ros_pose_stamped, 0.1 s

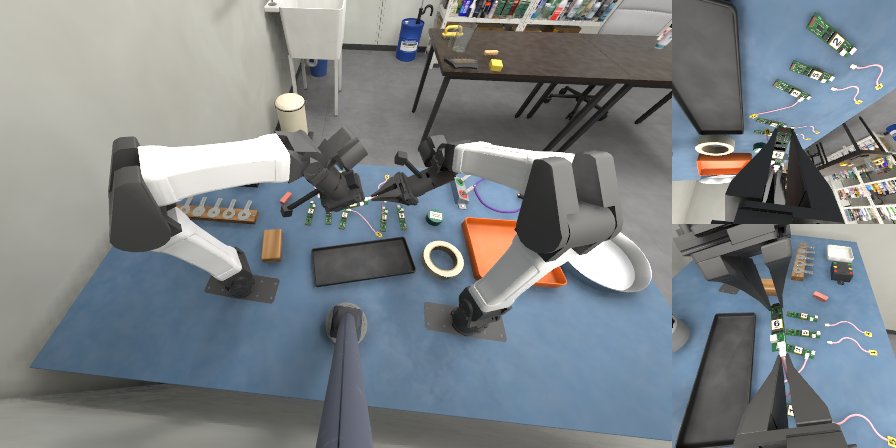R 316 -33 145, -17 78 -60, 92 35 19, 7. L 275 68 135, 35 -34 -87, 91 34 23, 19. Camera -92 11 631, 53 8 -84, 15 -99 0
right_pose: {position: {x: 0.3155, y: -0.0330, z: 0.1450}, orientation: {x: -0.474, y: -0.760, z: -0.320, w: 0.309}}
right_gripper: {position: 0.0068}
left_pose: {position: {x: 0.2754, y: 0.0678, z: 0.1345}, orientation: {x: 0.574, y: 0.779, z: -0.035, w: 0.251}}
left_gripper: {position: 0.0187}

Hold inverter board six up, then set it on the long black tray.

right_pose: {position: {x: 0.3139, y: -0.0323, z: 0.1441}, orientation: {x: -0.472, y: -0.757, z: -0.324, w: 0.315}}
right_gripper: {position: 0.0000}
left_pose: {position: {x: 0.2746, y: 0.0680, z: 0.1344}, orientation: {x: 0.575, y: 0.779, z: -0.035, w: 0.250}}
left_gripper: {position: 0.0087}
